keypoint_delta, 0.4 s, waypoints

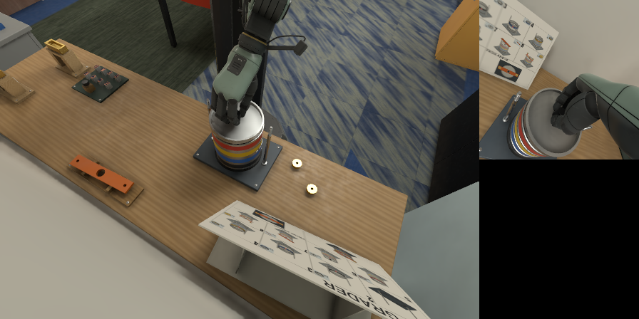R -4 457 401, -1 100 0, -64 -1 -77, 12, tips 20 41 148, 28 72 149, 5 73 149, -16 69 146. Base. Camera 656, 0 87 50, 100 0 0

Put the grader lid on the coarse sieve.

R506506505487501485502500503t501514495i499492497m501494497r500500500 B500500500
